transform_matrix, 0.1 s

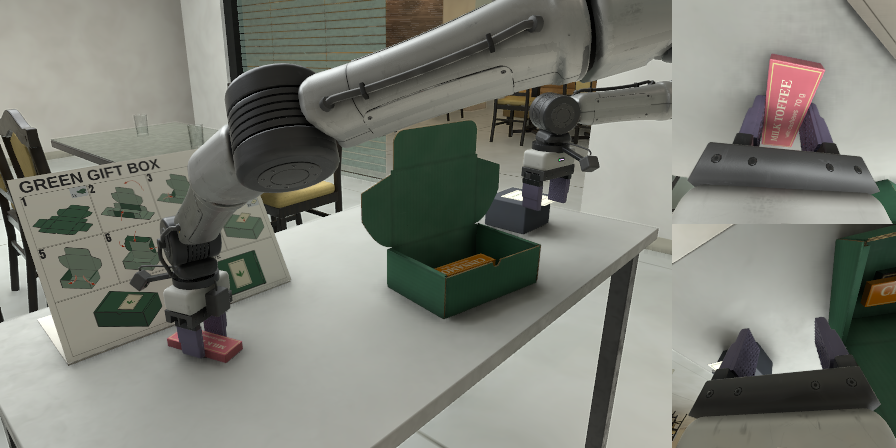R 494 -137 136, 1 0 -100, -8 100 0, 70. L 521 567 15, -1 0 -100, 58 -81 0, 43. Base. Camera -226 707 458, 84 -43 -33, -46 -89 -3
right matrix: -0.997 -0.082 0.006 0.494 -0.082 0.997 -0.002 -0.137 -0.006 -0.003 -1.000 0.136; gripper: 0.070
left matrix: 0.812 0.584 -0.006 0.521 0.584 -0.812 -0.001 0.567 -0.006 -0.002 -1.000 0.015; gripper: 0.043
base: 0.000 0.000 0.000

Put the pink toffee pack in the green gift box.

left matrix: 0.783 0.622 -0.006 0.520 0.622 -0.783 -0.002 0.560 -0.005 -0.002 -1.000 0.051; gripper: 0.041
